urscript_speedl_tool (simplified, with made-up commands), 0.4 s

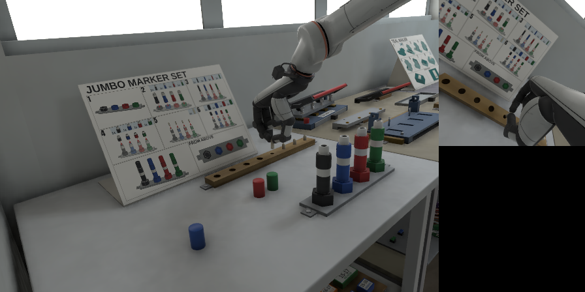R 123 267 782, 0 100 0, -57 0 82, 0, tips 24 53 154, 26 77 157, 9 63 89, -14 60 80, -31 59 73. Base. Camera 1167, -3 32 95, 100 10 0

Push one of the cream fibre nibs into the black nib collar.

speedl(in_tool([0.063, -0.152, -0.145, 0.00, 0.00, 0.00]), a=5)
rq_move(254)
set_thumb([0.000, 0.000, 0.000])
set_index([0.000, 0.000, 0.000])
set_middle([0.000, 0.000, 0.000])
set_ring([0.000, 0.000, 0.000])
set_little([0.000, 0.000, 0.000])
set_base([0.000, 0.000, 0.000])
